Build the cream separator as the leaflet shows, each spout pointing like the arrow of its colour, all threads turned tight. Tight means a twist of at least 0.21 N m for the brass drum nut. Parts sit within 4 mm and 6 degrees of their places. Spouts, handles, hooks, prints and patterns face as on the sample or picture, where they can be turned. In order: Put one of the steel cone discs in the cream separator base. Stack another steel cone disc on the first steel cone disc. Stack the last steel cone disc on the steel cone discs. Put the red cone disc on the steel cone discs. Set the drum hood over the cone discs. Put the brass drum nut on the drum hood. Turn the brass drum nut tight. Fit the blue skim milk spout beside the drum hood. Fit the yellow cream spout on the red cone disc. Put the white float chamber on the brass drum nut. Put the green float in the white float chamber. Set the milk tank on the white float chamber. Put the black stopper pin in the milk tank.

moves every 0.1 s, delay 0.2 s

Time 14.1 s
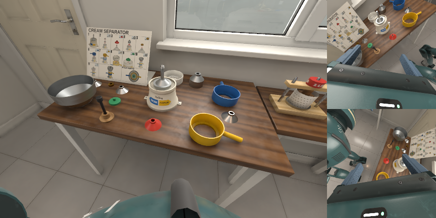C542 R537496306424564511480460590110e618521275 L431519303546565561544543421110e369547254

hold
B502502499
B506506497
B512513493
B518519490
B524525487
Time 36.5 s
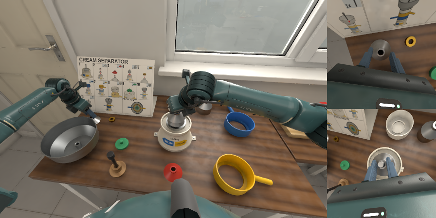C542 R512594348480584551593501536026e594557295 L406626373513596524589500453046e389570285

hold
hold
L500499500500500500460
L500500500500500500460
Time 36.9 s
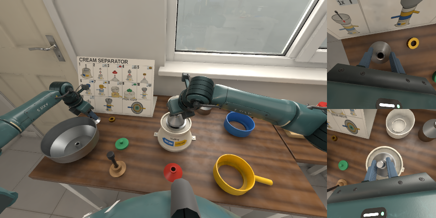C542 R512595348480583551593500536026e594558295 L406628374513596525589500453046e390571286

L500500500500500500460
hold
hold
hold
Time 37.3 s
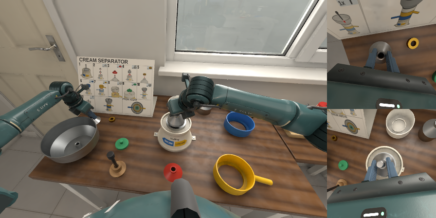C542 R512595348480583551593500536026e594558295 L406627374513596525589500453026e390571286

hold
hold
R500500500500500499516
hold
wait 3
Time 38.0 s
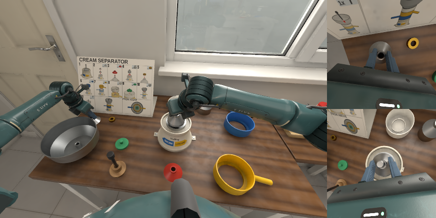C542 R512595348481584551593500536042e594558296 L406627374513596525589500453026e390571286

hold
R501497498 L501496499
R502491495 L503488498
R504484491 L512478496500501500500
R505478487 L526471491500503500500
R505483481500499500504 L538470486500504500500
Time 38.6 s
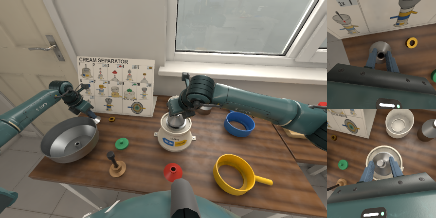C542 R513593347480584551593500536042e595556295 L407624373513596524588500453026e388570285

R503495475499497500500 L545473482500504500500
R501511469498494499500e510502493 L549476481500505499500
R499524463498490498500 L549477482500506499500
R498529458497486498500 L550476483500506499500
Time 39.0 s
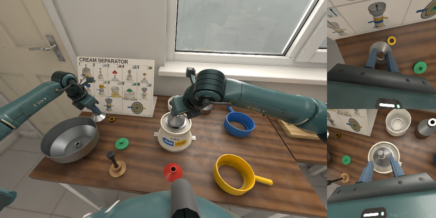C542 R514588338479584550592500539046e599555293 L424612367514596524586501449026e387568285

R499529455496484498500 L550476483500507500500
R500526453496484498500 L549476484499507500500
R500524451496484498500 L549475486499507500500
R499524456497486497500 L549473488500507500500
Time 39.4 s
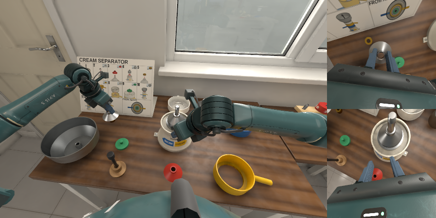C542 R514600320472587542582499557046e605561288 L444602359516596523580501441026e392568290

R497525466497488498500e503510494 L549472490500507500500
R495524480498491499500e499508497 L549471492500507499500
R495521493498494499500 L549472493500507499500
R495514499 L550474493500507500500e533485525
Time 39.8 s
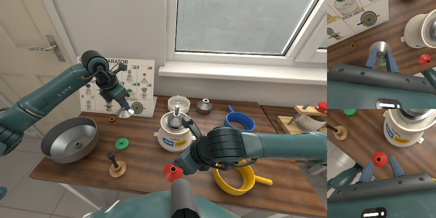C542 R514610303468589532570499572046e607565285 L465591355518596521574500433026e403566301

R498506501500499500500 L551477493500506500500e534480524
L552479492500506500500e532476521
L553482492500506499500e537479519
R500500500 L554486492500506499500
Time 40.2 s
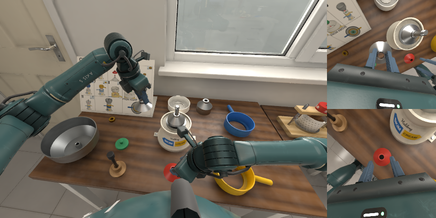C542 R512615303467590530567499574046e606567285 L487580352520596519567500426026e417559311

L553490491500505500500
L544495492500504500500
L530502495
L516505498
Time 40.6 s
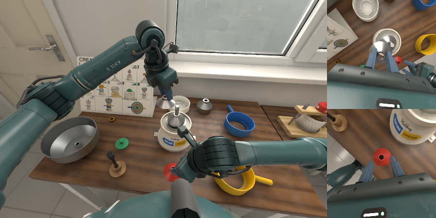C542 R512615303467590530567499574046e606567285 L509575348522596517561500421026e435553317

L506503499
hold
hold
hold
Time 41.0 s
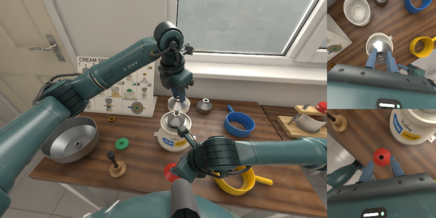C542 R512615303467589530567499574046e606566285 L515576347522596516560500420026e438554317

L500508500
R500501500 L500517500
R498507501 L500522500
R495515503499500500500 L500523500
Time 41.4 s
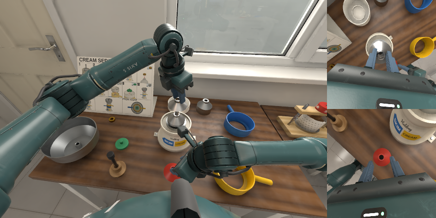C542 R512615303467589530567499574046e606567285 L515579347523596516560500420026e437555317

R492523504 L500526500
R491527506 L500527500
R493522506 L500521500500501500500
R495515505 L500514500
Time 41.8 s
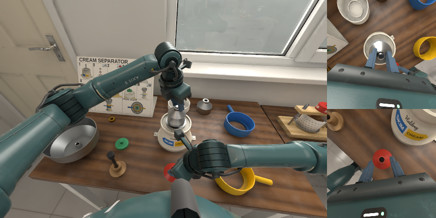C542 R509623304467590529567500574046e603571285 L515590347522596516560500420026e436561315

R497507502 L500507500
hold
hold
R501500500500500500460
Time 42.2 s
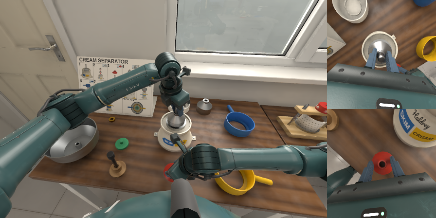C542 R508627306467590530567500574046e601574285 L515594347523596516559500420026e435563315

R501500501500500500460
R500500500500500500460
R500500500500500500466
R500501500
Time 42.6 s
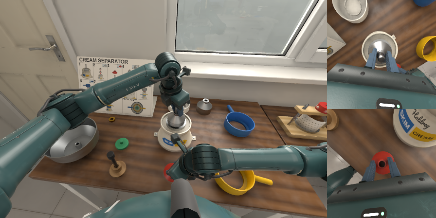C542 R508627306467590530567500574027e601574285 L515594347523596516559500420026e435563315

hold
hold
hold
L500501500500500501516
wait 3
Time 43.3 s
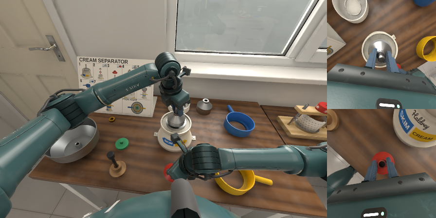C542 R508627306467590530567500574026e601574285 L515594347522596516559500420033e436562315

L499495499
L497488498
L494480497
L492474496
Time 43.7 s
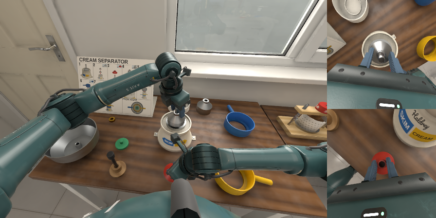C542 R508627306467590530567500574026e601574285 L515592347522596516559500420042e435561315

L484478494501498499512
L470493491501494499500
R500497500 L458509491501490500500
R500489501 L451519495501486500500
